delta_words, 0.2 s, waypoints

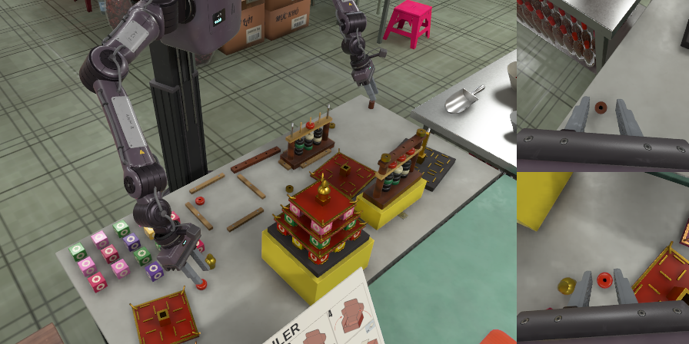R -143 935 654, 46 87 -17, -35 1 -94, 31. L 434 929 1452, 46 87 -17, -35 0 -94, 38. Base. Camera 1812, 0 67 74, 100 0 0

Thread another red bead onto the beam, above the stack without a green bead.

R left 3 down 11 near 1 tipaway 0 L right 0 tipaway 0 B500500500
